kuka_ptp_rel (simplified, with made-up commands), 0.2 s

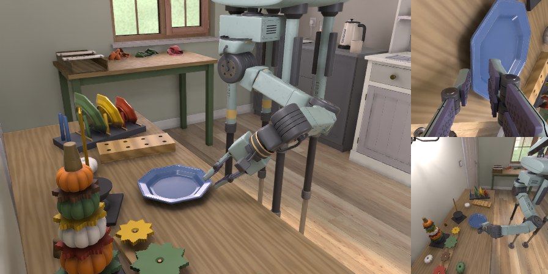R joints -97 72 73 88 65 93 -19, 620 311 64, 31 -64 -70, 31 -63 71, 22. Torso joints 615. Base. Camera 1159 877 499, -61 -69 -38, -75 66 0

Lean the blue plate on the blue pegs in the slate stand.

PTP_REL {A1 -0.11, A2 -1.20, A3 1.03, A4 0.93, A5 1.11, A6 -1.15, A7 -0.02}
GRIP(21.5)
